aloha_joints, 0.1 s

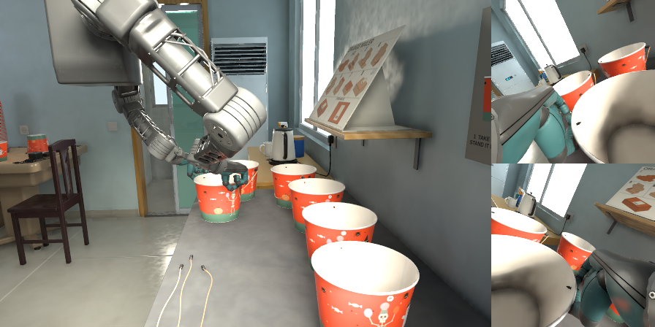R joints 46 16 -108 99 -19 -64 105, 369 113 121, 23 25 -94, 90 31 30, 0, tips 15 39 105, 19 55 107, 7 45 63, -10 43 56. L joints -13 57 -61 125 -41 -86 125, 272 279 120, 33 7 -94, -72 -63 -30, 0, tips 15 -39 105, 19 -55 108, 7 -45 63, -10 -43 56. Torso joints 556. Base. Camera 101 -957 453, 26 94 -21, 96 -27 -2
[-0.229, 0.988, -1.066, 2.173, -0.722, -1.509, 2.185, 0.00, 0.015, -0.039, 0.105, 0.019, -0.055, 0.108, 0.007, -0.045, 0.063, -0.010, -0.043, 0.056, 0.796, 0.280, -1.886, 1.722, -0.326, -1.114, 1.827, 0.00, 0.015, 0.039, 0.105, 0.019, 0.055, 0.107, 0.007, 0.045, 0.063, -0.010, 0.043, 0.056, 0.556, 0.000, 0.000, 0.000]

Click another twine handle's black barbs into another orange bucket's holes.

[-0.232, 0.993, -1.065, 2.175, -0.723, -1.506, 2.188, 0.00, 0.015, -0.037, 0.105, 0.019, -0.057, 0.108, 0.007, -0.045, 0.063, -0.010, -0.043, 0.056, 0.796, 0.278, -1.887, 1.721, -0.325, -1.112, 1.825, 0.00, 0.015, 0.037, 0.105, 0.019, 0.057, 0.107, 0.007, 0.045, 0.063, -0.010, 0.044, 0.056, 0.555, 0.000, 0.000, 0.001]
